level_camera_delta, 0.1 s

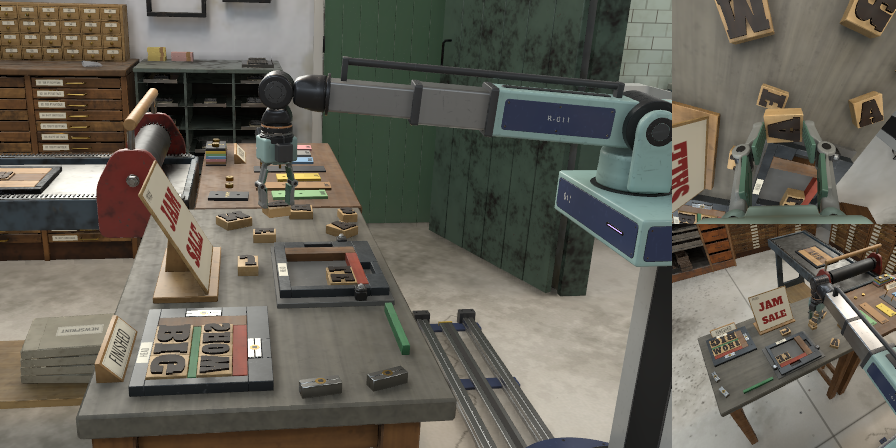R -112 440 1435, 0 100 0, 89 0 46, 47. Camera 1395, 1 32 95, 100 -3 0

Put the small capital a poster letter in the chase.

R543500437500514500489
